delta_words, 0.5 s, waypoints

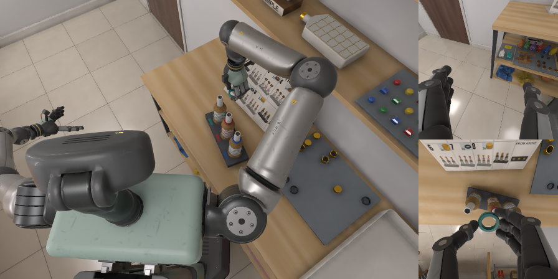R 77 818 608, 1 100 0, 64 -1 -77, 38, tips 0 -27 145, 23 20 146, 0 28 147, -23 21 146. L -728 1063 628, 49 56 67, 78 6 -62, 126, tips 0 76 145, 23 -74 146, 0 -73 147, -23 -74 147. Base. Camera 1155, -2 90 43, 100 3 0

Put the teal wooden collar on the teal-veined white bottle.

R left 43 down 29 away 47 tipaway 0 close 15t500504499i500499500m500491498r500499500 L right 0 tipaway 0t500500500i500500500m500500500r500500500 B500500500
